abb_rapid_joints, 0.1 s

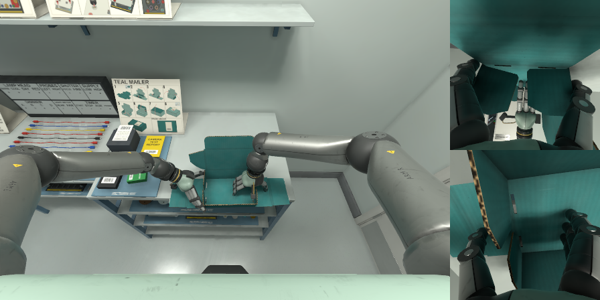R joints 69 22 -105 80 -63 -15 57, 500 -113 868, 1 1 -100, 1 100 1, 126, tips 0 -73 145, 23 71 146, 0 70 147, -23 70 147. L joints 67 38 -117 79 -17 25 -48, 493 89 880, -5 -71 -70, 100 -6 0, 126, tips 0 85 139, 23 -78 144, 0 -87 139, -23 -102 129. Torso joints 920. Base. Head 0 52. Camera 128 3 1640, 61 0 -79, 0 -100 0
T_ROB_R: MoveAbsJ [68.5,22.2,-105.0,79.5,-62.9,-15.4,56.9], vmax, fine, tool0;
T_ROB_R: g_MoveTo 125.6;
T_ROB_R: Set_thumb [0.0,-73.1,144.6];
T_ROB_R: Set_index [23.0,71.2,146.3];
T_ROB_R: Set_middle [0.0,70.2,146.8];
T_ROB_R: Set_ring [-23.0,70.4,146.8];
T_ROB_L: MoveAbsJ [67.0,37.5,-117.4,78.7,-16.8,25.5,-47.6], vmax, fine, tool0;
T_ROB_L: g_MoveTo 126.1;
T_ROB_L: Set_thumb [0.0,84.5,138.7];
T_ROB_L: Set_index [23.0,-78.4,143.7];
T_ROB_L: Set_middle [0.0,-86.7,138.5];
T_ROB_L: Set_ring [-23.0,-102.1,128.7];
Set_torso [919.9];
Set_base [0.0,0.0,0.0];
Set_head [0.0,52.0];

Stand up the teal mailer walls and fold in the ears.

T_ROB_R: MoveAbsJ [67.7,21.4,-105.3,78.1,-62.6,-15.4,57.3], vmax, fine, tool0;
T_ROB_R: g_MoveTo 110.5;
T_ROB_R: Set_thumb [0.0,-66.2,146.8];
T_ROB_R: Set_index [23.0,70.2,146.6];
T_ROB_R: Set_middle [0.0,71.2,146.8];
T_ROB_R: Set_ring [-23.0,70.3,146.9];
T_ROB_L: MoveAbsJ [67.1,37.0,-117.2,78.7,-17.1,24.8,-46.7], vmax, fine, tool0;
T_ROB_L: g_MoveTo 125.5;
T_ROB_L: Set_thumb [0.0,79.9,141.6];
T_ROB_L: Set_index [23.0,-72.8,146.4];
T_ROB_L: Set_middle [0.0,-78.0,143.3];
T_ROB_L: Set_ring [-23.0,-97.5,132.3];
